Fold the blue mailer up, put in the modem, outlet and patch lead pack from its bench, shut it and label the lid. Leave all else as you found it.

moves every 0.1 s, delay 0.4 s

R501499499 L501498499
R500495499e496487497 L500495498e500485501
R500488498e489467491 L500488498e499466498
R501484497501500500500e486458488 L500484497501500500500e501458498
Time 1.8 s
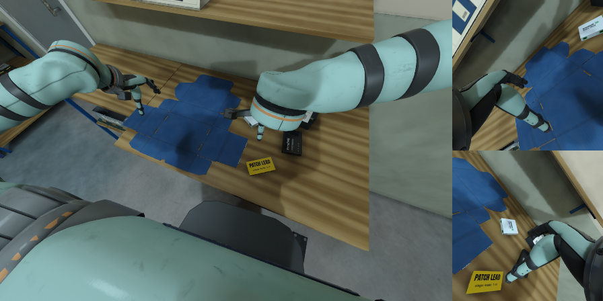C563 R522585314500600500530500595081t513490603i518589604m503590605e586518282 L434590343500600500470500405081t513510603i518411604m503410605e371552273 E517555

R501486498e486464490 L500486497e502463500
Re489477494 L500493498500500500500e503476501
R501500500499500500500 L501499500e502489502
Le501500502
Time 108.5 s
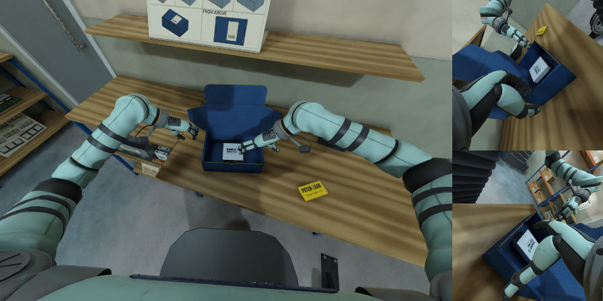C556 R535618324498600508400499494081t513472592i518607593m503608594e615574274 L464614342509598518401511493028t513481604i518440606m503441605e395593279 E503549

R547511477497494500500
R546515477497494500500
R545518478498494500500
R545519479498494500500
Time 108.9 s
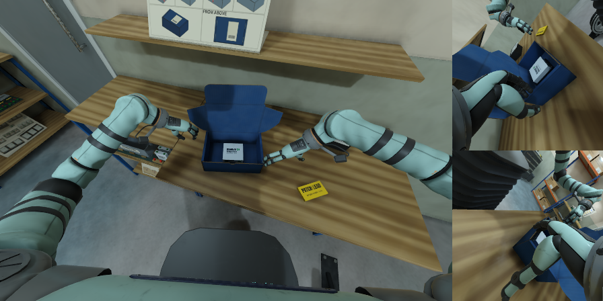C556 R556620313497600504401498485081t513472592i518607593m503608594e626569259 L464614343509598518401511493028t513481604i518440606m503441605e395593279 E503549

R542517480498494500500
R526510487498496499500
hold
hold
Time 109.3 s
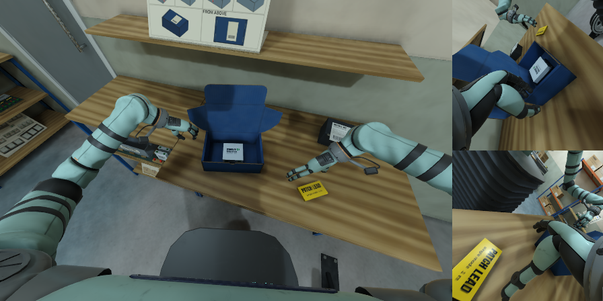C556 R578628302496600501403496475081t513472592i518607593m503608594e631566247 L463614343509598518401511493028t513481604i518440606m503441605e395593279 E503549

R499499499
hold
hold
hold
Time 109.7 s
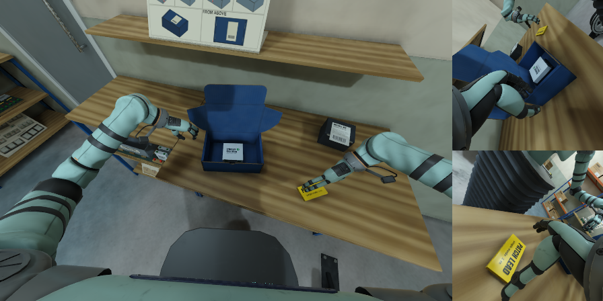C556 R584631299496600499404496472081t513472592i518607593m503608594e631565245 L463614343509598518401510493028t513481604i518440606m503441605e395593279 E503549

hold
R499499499
hold
hold
hold
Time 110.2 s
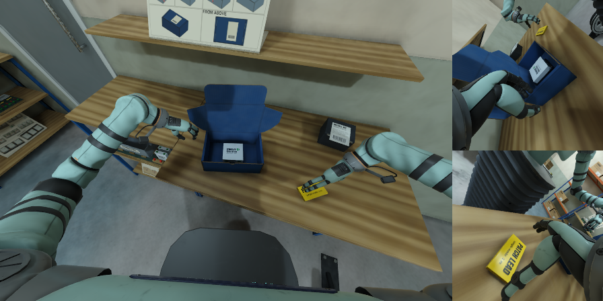C556 R584631299497600499404496472081t513472592i518607593m503608594e631565245 L463614343509598518401510493028t513481604i518440606m503441605e395593279 E503549

R499514499
R498529498500499500500
R498530498
R499524499
R499513499
R500503499
hold
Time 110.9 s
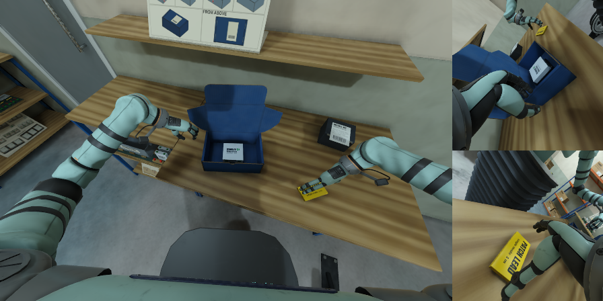C556 R584639299496600498404496471081t513472592i518607593m503608594e629572246 L464614343509598518401510493028t513481604i518440606m503441605e395593279 E503549

R499498499t500502502i500497503m500496503
Rt500507506i500491507m500490507
Rt500511508i500487509m500487509
Rt500510506i500485509m500487508
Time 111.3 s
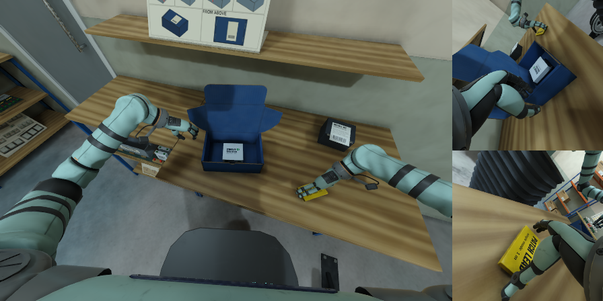C556 R584645299497600499404496471081t513472592i518607593m503608594e629574246 L464614343509598518401510493028t513481604i518440606m503441605e395593279 E503549

Rt500507504i500491505m500494504
Rt500501501i500496502m500494503
Rt500497497i500493502m500498500
Rt500503500i500489504m500496500
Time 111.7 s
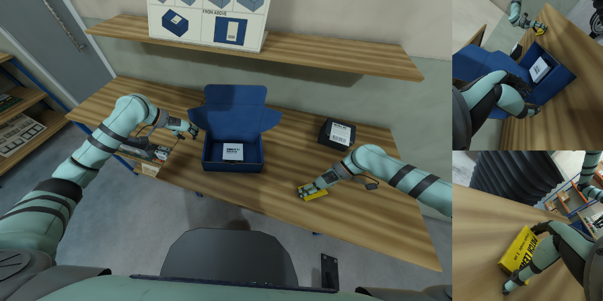C556 R584645299497600499404496471081t513481599i518595602m503594603e629574246 L463614343509598518401510493028t513481604i518440606m503441605e395593279 E503549

Rt500512504i500487504m500495500
Rt500514505m500495500
Rt500516505i500486504m500492502
hold
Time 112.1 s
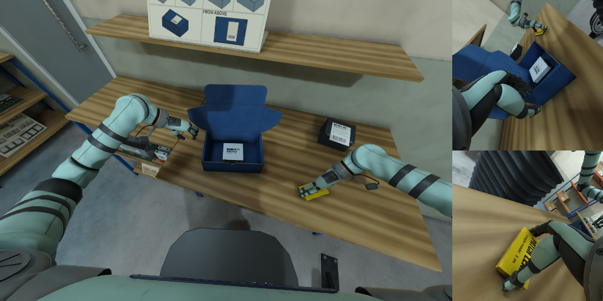C556 R584644299496600499404496471081t513480598i518591603m503591604e629574246 L464614343509598518401510493028t513481604i518440606m503441605e395593280 E503549

hold
R500501499
hold
R499498499
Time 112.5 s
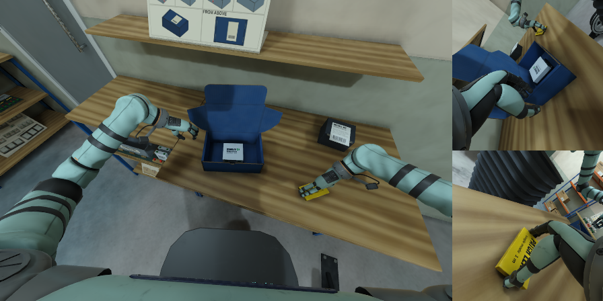C556 R584644299496600498404495471081t514483600i518591603m503590605e629574246 L464614343509598518401510493028t513481604i518440606m503441605e395593280 E503549

R493481502501501499500
R485463506501502499500
R472462512500504499500
R460470517500506499500t498512503m501491501
R455475519500506500500
R454476519500506500500
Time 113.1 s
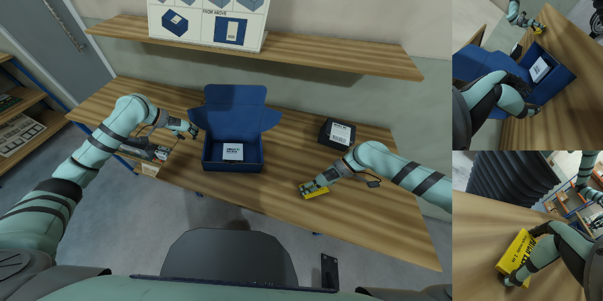C556 R579634301497600499404497473081t514484600i518590604m503590605e630570247 L463614343509598518401510493028t513481604i518440606m503441605e395593279 E503549

R455476519500506500500
R454477519501506500500
R453481520501506500500
R453485522500506500500
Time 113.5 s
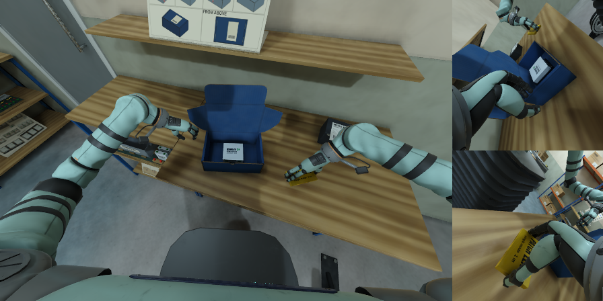C556 R562625309498600499402498481081t514484600i518590604m503590605e626570257 L464614343509598518401510493028t513481604i518440606m503441605e395593279 E503549

R453492524500506500500
R452497524501506500500
R452500525502506500500
R453501525501506500500
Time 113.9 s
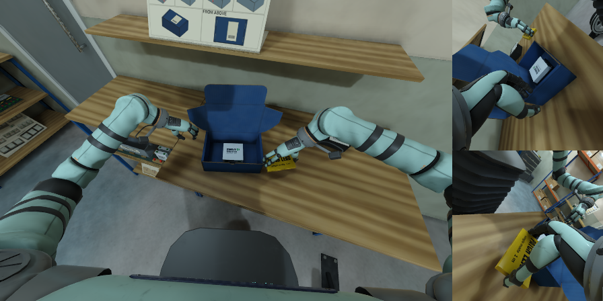C556 R542617319499600499400499490081t514484601i518590604m504590605e616572273 L464614343509598518401510493028t513481604i518440606m503441605e395593279 E503549

R453502524501507500500
R455506523501506500500
R469523516501504500500
R485538508
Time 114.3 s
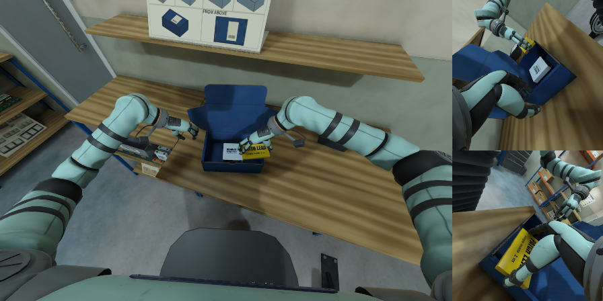C556 R521617330500600499400500499081t514484601i518590604m504590605e600574287 L464614342509598518401510493028t513481604i518440606m503441605e395593279 E503549

R496534502502501500500i499488503m500490501
R501521500t501510503i499491503m500493501
R501509499t499503501i500497501m500498500
Rt500499500i501500500m500501500
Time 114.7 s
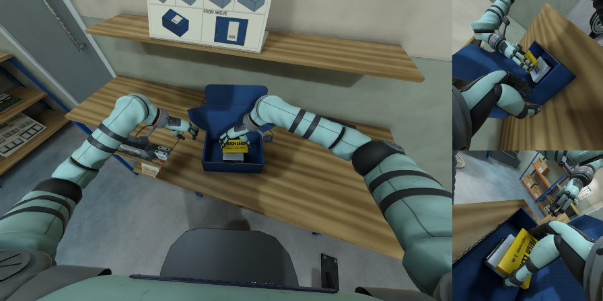C556 R507627338500600499400500505081t514484601i518590604m504590605e586580293 L464614342509598518401511493028t513481604i518440606m503441605e395593279 E503549

Rt499499499i501501500m500501499
R502501499t499498499i500501500m500502499
Rt499499498i500502499m500502498
Rt500496497i500506496m500507496
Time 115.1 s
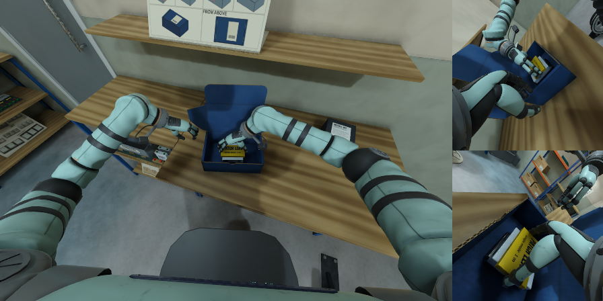C556 R506632338500600500400500506081t514483600i518592603m503592605e585583292 L464614342509598518401511493028t513481604i518440606m503441605e395593279 E503549

Rt500492493i500511491m500510493
Rt498493495i500509493
Rt499498499i500505497
Rt500501501i499500500
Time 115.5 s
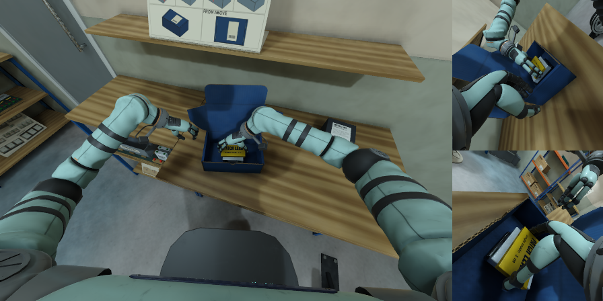C556 R507632338500600500400500506081t513480598i518595602m503595603e585583292 L464614342509598518401511493028t513481604i518440606m503441605e395593279 E503549

Ri500499501
hold
Rt500501500
hold
hold
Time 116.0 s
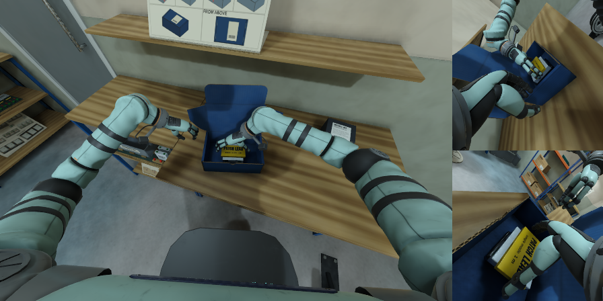C556 R507633338500600500400500506081t513476595i518603596m503603597e585583292 L464614342509598518401511493028t513481604i518440606m503441605e395593279 E503549

hold
hold
R501498499
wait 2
R501476499 L497498499502493496500t500503501i500497500m500497500
R503456499500501501500t500501501i500496502m500497502 L493497500503486492500t500506501i500494500m500494500
R514460496502506504500t500507505i500490506m500492506 L492496500504484490500t500506500
R526473495503512506500t500511507i500488508m500488508 L492496499504484490500e500518476
R534483495504514508500i500489506m500488506 L493496499504484490500e503519477
R537489495504515508500i500488504m500487503 L494496500504484490500e504518477
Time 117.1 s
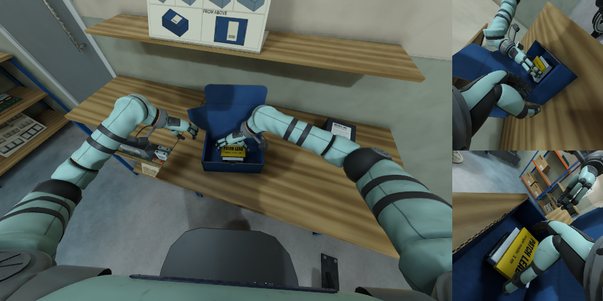C556 R507626338500600500400500506081t512477596i518603596m503603597e587578293 L463614342512597520402515486031t512482605i518439606m503439605e393595274 E503549

R537492495504515508500t500508503i500488502m500487501 L493497501504484491500e506517478
R535493495505515508500t500512502m500489500 L492497501504484491500
R534493495505515508500t500512501i500491500m500488500 L492497500504484490500
R534493495505516508500t500510500i500488500m500488500 L492497500504484490500
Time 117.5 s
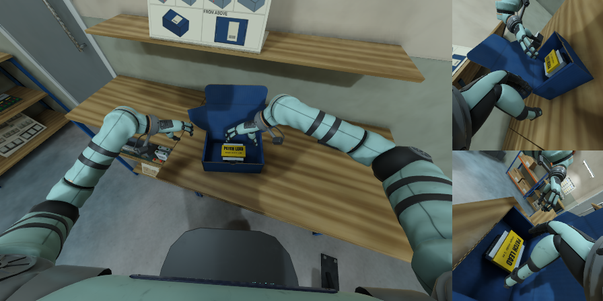C556 R518615337491599507403490523081t512486602i518590604m503590605e604577283 L459613343521593529412531464040t512487604i518435606m503435605e394603264 E503549

R531494496505516508500t500510500i500487500m500488500 L493497500504484491500
R529495498505515508500t500513500i500494500m500495500 L493497500504484491500
R525497501506515508500t500504500i500499500m501500500 L492497500504484491500
R521499502507516507500t500505500i500496500m500498500 L492497500504484491500e531520481
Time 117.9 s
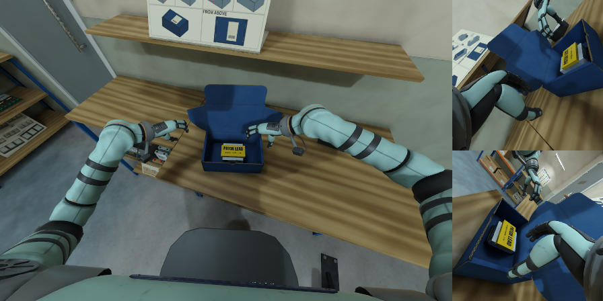C556 R534612335482597518413476544064t513499604i518577605m503575605e618577268 L456612345526588540429545446040t512487604i518434606m503435605e397610254 E503549

R519499502506516507500t500501500i500498500 L493497500504484490500
R519499502507515507500t500503500m500499500 L494497500504485491500
R518499502507515506500t501510499i500494499m500497499 L496497500503490495500
R518499502507516506500t500501500i500499500m500499500
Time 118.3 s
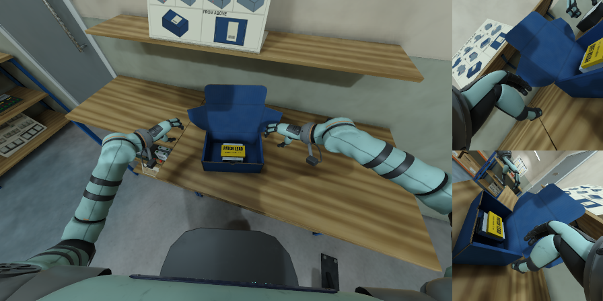C556 R545610336476592531429462560047t512509604i518568605m504568605e623580255 L452611346527582551451557434040t512487604i518434606m503435605e407618245 E503549

R518499503507516507500t500507500i500495500m500497500
R518499503507516507500t500498501i500503501m500501501
R518500502507516506500t500498500
R517500502506516506500t500497500
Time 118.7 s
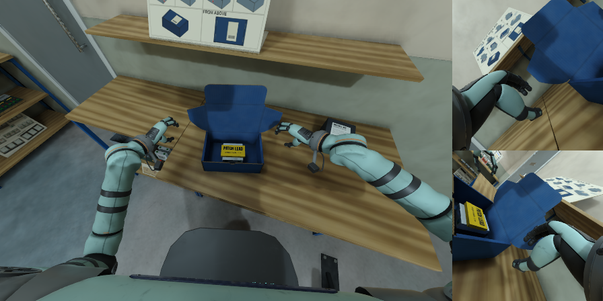C556 R554610337476586545449449570037t513515604i518563605m503565605e621591243 L450609346526576559470564430040t512487604i518434606m503435605e416623241 E503549

R510500501504510503500
hold
hold
hold
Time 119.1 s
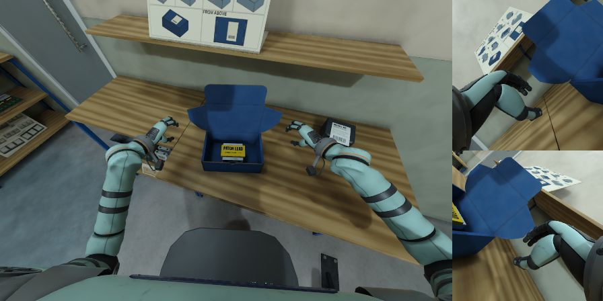C556 R562609339480578559472438573038t513514605i518565606m503565606e611605233 L450610346525576559470564430040t512487604i518434606m503435605e417623241 E503549

hold
hold
R499498499
hold
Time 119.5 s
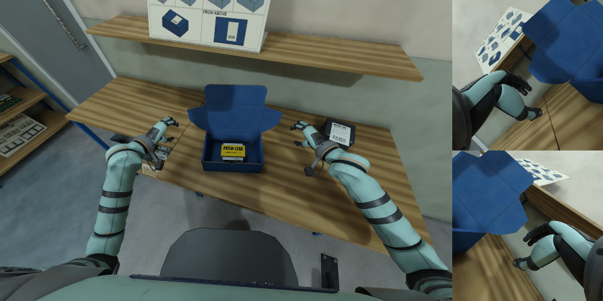C556 R564610340482577562478436573040t513513605i518565606m503565606e609607232 L450610346525576559470564430040t512487604i518434606m503435605e417623241 E503549

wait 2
R493499514 L507500514
R488500529 L514501529
R488502536500501500500 L515501535
R489501533 L514500533
R488498519 L513499518500500500500
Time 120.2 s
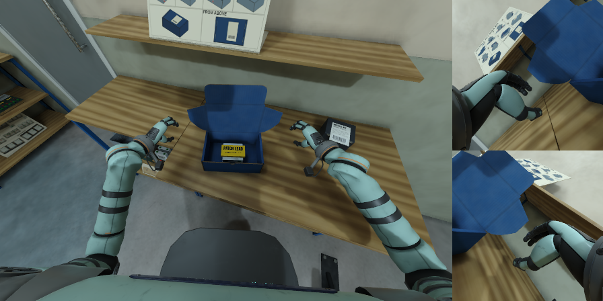C556 R563610341482577562477436573040t513513605i518565606m503565606e608608235 L450610347525576559470565430040t512487604i518434606m503435605e418623244 E503549

R488497503 L512498501
R491497487 L508497486
R492497476 L506497476
R489498474 L508498473
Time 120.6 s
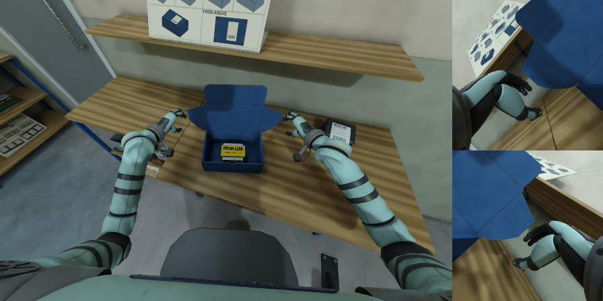C556 R558611354482577562478436574040t513513605i518565606m503566606e602610247 L457611361526577559470564430040t512487604i518434606m503435605e423622254 E503549

R485499476 L512498475e500504482
R482500480 L515499479e501503486
R481499484i501502499 L516499482e503502488
R480499487 L518499485e502501492
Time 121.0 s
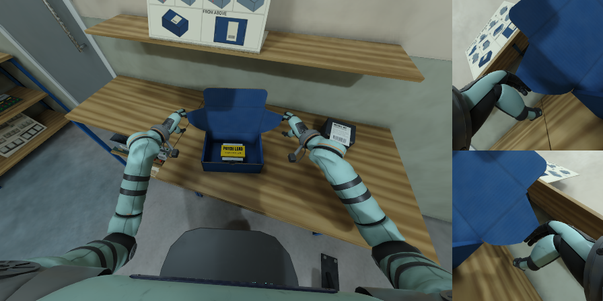C556 R555610349482576562479436573039t513513605i517564606m503566606e600613241 L460610355526576559470564430040t512487604i517435605m503435605e425624248 E503549

R480498489 L518498487e500500496
R481497492i501501500 L517497490e499500500
R483495495 L516496494e498499504
R485495497 L514495496i501499499e498499506
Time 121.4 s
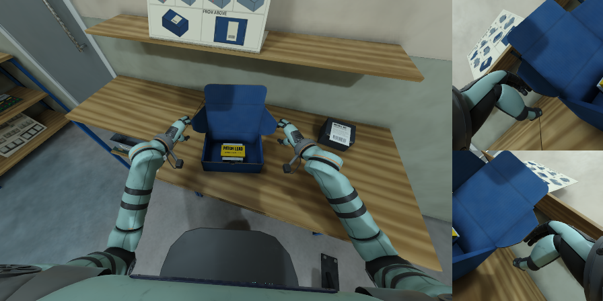C556 R547610341482576562479436573039t513513605i517565605m503566606e594617237 L467610346526576559470565430040t512487604i518435606m503435605e426625243 E503549

R486496498 L513495496e502500504
R491497498 L508497497e504501502
hold
L501498499
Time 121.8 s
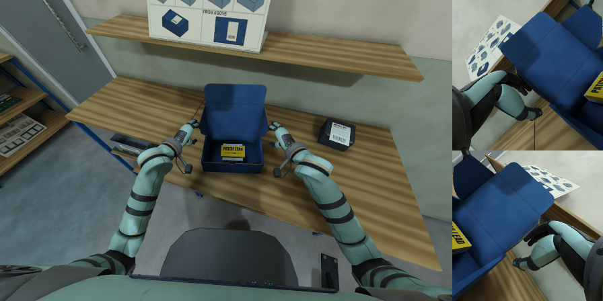C556 R540610339482577562478436573040t513513605i518565605m503566606e587620237 L474610343525577559470564430040t512487604i518435605m503435605e426625243 E503549

Ri501501501 Li500498501
hold
R501498499499500501500i500501501 L498498499
R513495502494499505500i500501500 L486495503494501496500
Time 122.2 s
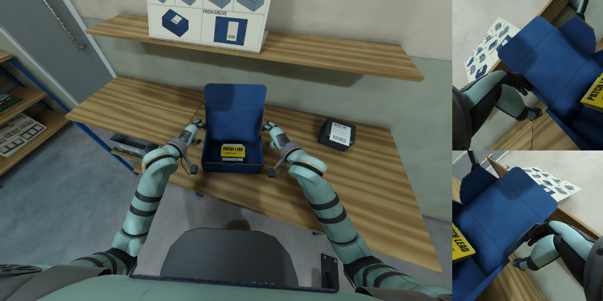C556 R537609339482577562478436574040t513513605i518565605m503566606e585621238 L477609342526577559470564430040t512487604i518435605m503435605e427625244 E503549

R527491505489498508500 L473492508487502492500
R533490506486498510500 L468491510485502491500
R534490506485498511500 L467490510485502491500i499500500
R528491507486499512500i500499500 L472490509485501490500i500501500
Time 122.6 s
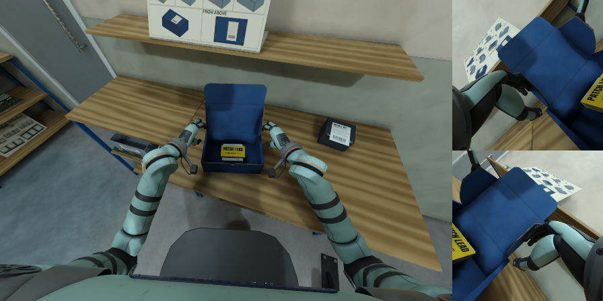C556 R537609339481577560479437575040t513513605i518566606m503566606e588620239 L476609343526577558470564429040t512487604i518434605m503435605e425624246 E503549

R520492508487500513500 L480492510486500489500
R512495510488502514500 L490496511487498488500
R505497512489503514500 L496498512487497487500
R502498513490503514500 L499498513488497486500
